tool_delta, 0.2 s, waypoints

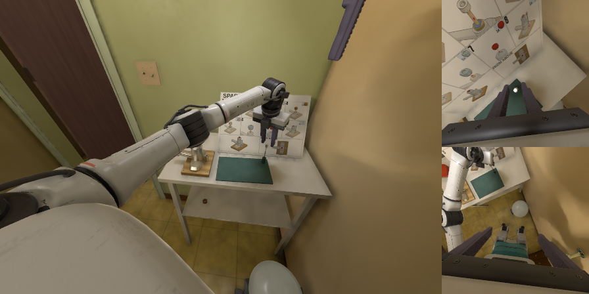R 185 9 152, 0 100 0, 79 0 -62, 128. L 216 384 552, 18 96 23, 77 0 -64, 34. Base. Head 38 37. Camera 515, 0 60 80, 100 0 0

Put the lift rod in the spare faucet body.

R500500500 L496499516 B500500500 E500500
